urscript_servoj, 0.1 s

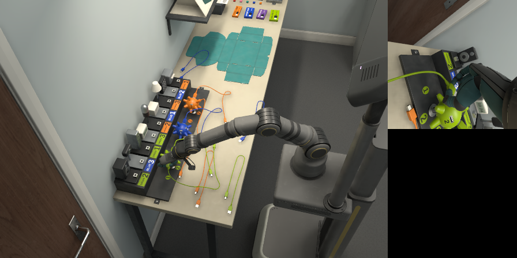R joints -25 43 -11 79 -7 16 -3, 645 155 105, 17 -22 -96, 91 40 7, 6, tips 14 26 91, 15 50 92, 5 37 54. Torso joints 576. Base. Camera 180 1013 1491, 23 -60 -77, -96 -28 -7
servoj([-0.4294, 0.7503, -0.1926, 1.3843, -0.1176, 0.2792, -0.0590])
rq_move(237)
set_thumb([0.014, 0.026, 0.091])
set_index([0.015, 0.050, 0.092])
set_middle([0.005, 0.037, 0.054])
set_torso([0.576])
set_base([0.000, 0.000, 0.0000])

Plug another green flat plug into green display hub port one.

servoj([-0.3836, 0.7567, -0.1475, 1.3621, -0.0940, 0.3152, -0.0819])
rq_move(255)
set_thumb([0.015, 0.030, 0.090])
set_index([0.015, 0.046, 0.090])
